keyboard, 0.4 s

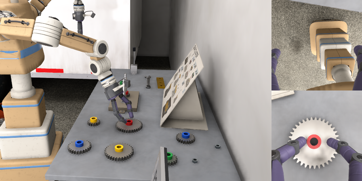R -30 519 1040, 47 85 -24, -45 0 -89, 36, tips 0 -27 146, 0 26 146. L -308 308 1613, 0 100 0, 12 0 -99, 126, tips 0 75 146, 0 -74 147. Base. Camera 562, 0 36 93, 100 -1 0

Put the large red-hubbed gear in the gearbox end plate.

R> d1 f5 z2
